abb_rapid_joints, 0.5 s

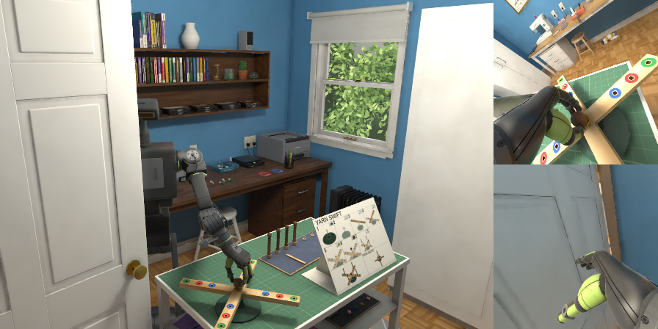R joints 68 78 -9 139 -111 87 -74, 392 -283 535, 70 51 -50, 69 -66 29, 96, tips 15 -12 123, 21 106 124, 4 106 125, -13 107 122, -28 104 102. L joints 48 8 -10 69 -17 -93 51, 635 306 115, -1 0 -100, -62 -79 0, 26, tips 15 -26 124, 24 -66 125, 6 -67 125, -10 -43 56, -22 -41 51. Torso joints 460. Base. Camera 1803 33 886, -93 24 -27, 25 97 1
T_ROB_R: MoveAbsJ [67.8,77.8,-8.6,138.8,-111.3,87.2,-74.1], vmax, fine, tool0;
T_ROB_R: g_MoveTo 96.0;
T_ROB_R: Set_thumb [14.9,-12.0,123.1];
T_ROB_R: Set_index [21.1,105.6,124.2];
T_ROB_R: Set_middle [3.9,106.3,125.3];
T_ROB_R: Set_ring [-12.5,106.7,121.6];
T_ROB_R: Set_little [-28.1,104.4,102.2];
T_ROB_L: MoveAbsJ [47.6,8.1,-9.7,68.6,-17.1,-93.1,50.6], vmax, fine, tool0;
T_ROB_L: g_MoveTo 26.0;
T_ROB_L: Set_thumb [15.1,-25.8,124.0];
T_ROB_L: Set_index [24.1,-66.3,125.1];
T_ROB_L: Set_middle [6.0,-67.3,125.0];
T_ROB_L: Set_ring [-10.3,-42.8,56.1];
T_ROB_L: Set_little [-21.9,-41.4,50.8];
Set_torso [460.0];
Set_base [0.0,0.0,0.0];

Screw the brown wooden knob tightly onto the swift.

T_ROB_R: MoveAbsJ [67.8,77.7,-8.7,138.8,-111.3,87.2,-74.1], vmax, fine, tool0;
T_ROB_L: MoveAbsJ [47.0,8.3,-9.3,69.1,-16.8,-92.9,50.5], vmax, fine, tool0;
T_ROB_L: g_MoveTo 11.1;
T_ROB_L: Set_thumb [17.0,-48.8,116.8];
T_ROB_L: Set_index [22.5,-54.8,122.2];
T_ROB_L: Set_middle [5.4,-56.6,121.4];
T_ROB_L: Set_ring [-10.6,-42.3,55.8];
T_ROB_L: Set_little [-21.5,-41.4,50.8];
Set_base [-0.1,0.2,0.0];
